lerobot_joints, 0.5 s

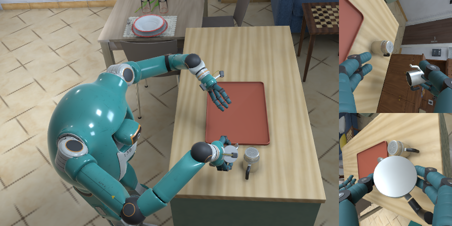R joints 79 43 -38 87 -93 73 -38, 571 -18 231, 26 64 -73, 14 -77 -63, 61, tips 0 -40 145, 12 38 146, -12 38 146. L joints 34 63 1 126 -112 67 2, 508 238 246, 73 -45 -51, 29 -47 83, 83, tips 0 51 145, 12 -49 147, -12 -50 147. Torso joints 477. Base. Camera 750 -956 1415, -28 65 -70, 95 31 -9
{"right_j1.pos": 78.7, "right_j2.pos": 43.1, "right_j3.pos": -38.4, "right_j4.pos": 87.3, "right_j5.pos": -92.5, "right_j6.pos": 73.4, "right_j7.pos": -38.4, "right_grip.pos": 48, "right_thumb_x.pos": 0.0, "right_thumb_y.pos": -39.9, "right_thumb_z.pos": 145.3, "right_index_x.pos": 11.5, "right_index_y.pos": 37.9, "right_index_z.pos": 146.1, "right_middle_x.pos": -11.5, "right_middle_y.pos": 38.4, "right_middle_z.pos": 146.5, "left_j1.pos": 34.4, "left_j2.pos": 63.4, "left_j3.pos": 1.2, "left_j4.pos": 126.0, "left_j5.pos": -112.0, "left_j6.pos": 67.2, "left_j7.pos": 2.1, "left_grip.pos": 66, "left_thumb_x.pos": 0.0, "left_thumb_y.pos": 50.6, "left_thumb_z.pos": 145.3, "left_index_x.pos": 11.5, "left_index_y.pos": -49.5, "left_index_z.pos": 146.6, "left_middle_x.pos": -11.5, "left_middle_y.pos": -49.9, "left_middle_z.pos": 146.8, "t1.pos": 477.2, "forward.pos": 0.0, "left.pos": 0.0, "turn_left.pos": 0.0}

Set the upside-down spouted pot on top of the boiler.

{"right_j1.pos": 77.9, "right_j2.pos": 43.1, "right_j3.pos": -42.6, "right_j4.pos": 93.4, "right_j5.pos": -100.9, "right_j6.pos": 69.3, "right_j7.pos": -50.7, "right_grip.pos": 37, "right_thumb_x.pos": 0.0, "right_thumb_y.pos": -18.8, "right_thumb_z.pos": 141.2, "right_index_x.pos": 11.5, "right_index_y.pos": 19.7, "right_index_z.pos": 142.6, "right_middle_x.pos": -11.5, "right_middle_y.pos": 18.1, "right_middle_z.pos": 142.6, "left_j1.pos": 24.4, "left_j2.pos": 68.6, "left_j3.pos": 8.8, "left_j4.pos": 122.5, "left_j5.pos": -104.2, "left_j6.pos": 63.4, "left_j7.pos": -18.9, "left_grip.pos": 66, "left_thumb_x.pos": 0.0, "left_thumb_y.pos": 50.6, "left_thumb_z.pos": 145.3, "left_index_x.pos": 11.5, "left_index_y.pos": -49.5, "left_index_z.pos": 146.5, "left_middle_x.pos": -11.5, "left_middle_y.pos": -49.5, "left_middle_z.pos": 146.8, "t1.pos": 477.1, "forward.pos": -0.1, "left.pos": 0.1, "turn_left.pos": 0.0}
